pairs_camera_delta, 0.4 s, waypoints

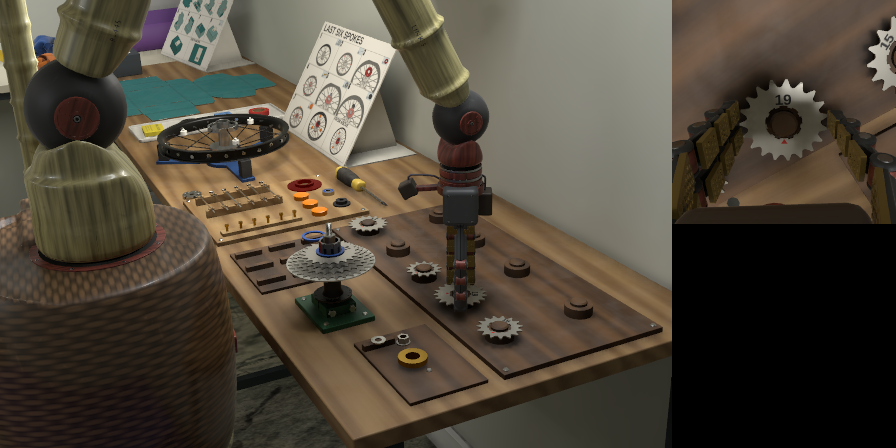R 196 100 1432, 5 92 38, -13 38 -91, 83. Camera 1487, -6 -92 -38

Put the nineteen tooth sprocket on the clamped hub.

position x=-1 y=-3 z=-1 grip=-8
